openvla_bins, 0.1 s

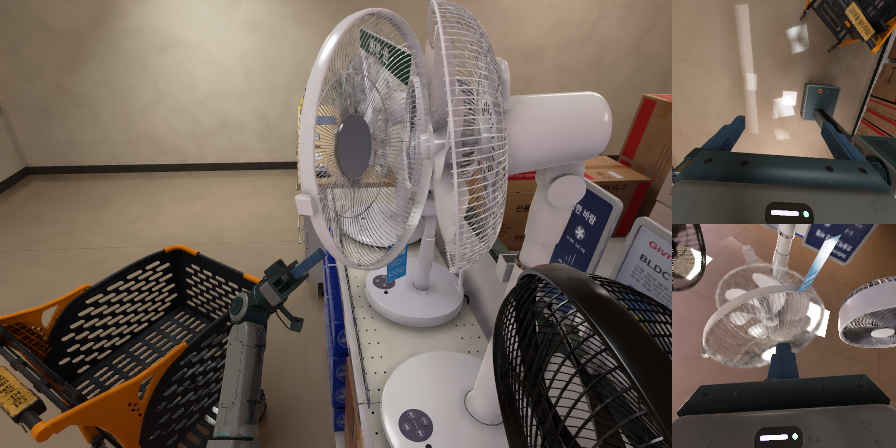R -36 63 765, 72 -59 -36, 30 -21 93, 0. L -1182 97 386, -1 86 50, 100 -3 8, 110. Camera 1873, 1 -86 -51

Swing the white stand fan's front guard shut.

135 128 119 129 131 122 0 128 128 128 128 128 128 255
